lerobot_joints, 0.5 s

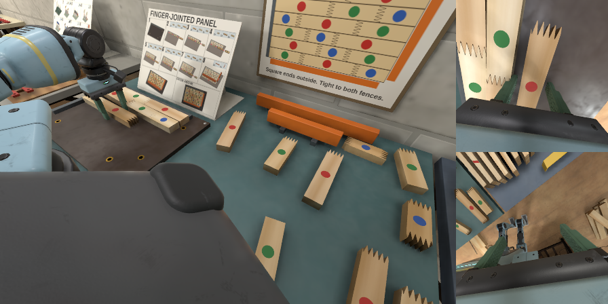R joints 39 130 33 119 144 -98 43, 305 -306 1158, 0 0 -100, 0 -100 0, 110. L joints 118 119 -86 85 91 -91 -103, 175 757 881, 0 0 -100, -93 -37 0, 58. Torso joints 339. Base. Head 57 44. Camera 181 69 1243, 39 61 -69, 84 -54 0
{"right_j1.pos": 38.8, "right_j2.pos": 129.9, "right_j3.pos": 32.6, "right_j4.pos": 118.8, "right_j5.pos": 144.4, "right_j6.pos": -98.3, "right_j7.pos": 42.8, "right_grip.pos": 100, "left_j1.pos": 118.3, "left_j2.pos": 119.1, "left_j3.pos": -85.8, "left_j4.pos": 84.6, "left_j5.pos": 91.2, "left_j6.pos": -91.4, "left_j7.pos": -103.0, "left_grip.pos": 53, "t1.pos": 338.6, "forward.pos": 0.0, "left.pos": 0.0, "turn_left.pos": 0.0, "pan.pos": 57.2, "tilt.pos": 43.8}

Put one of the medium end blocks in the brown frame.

{"right_j1.pos": 38.7, "right_j2.pos": 129.9, "right_j3.pos": 32.6, "right_j4.pos": 118.7, "right_j5.pos": 144.4, "right_j6.pos": -98.3, "right_j7.pos": 42.8, "right_grip.pos": 100, "left_j1.pos": 115.4, "left_j2.pos": 118.4, "left_j3.pos": -74.6, "left_j4.pos": 88.6, "left_j5.pos": 92.1, "left_j6.pos": -100.0, "left_j7.pos": -102.9, "left_grip.pos": 50, "t1.pos": 338.6, "forward.pos": 0.1, "left.pos": 0.0, "turn_left.pos": 0.0, "pan.pos": 57.1, "tilt.pos": 43.8}
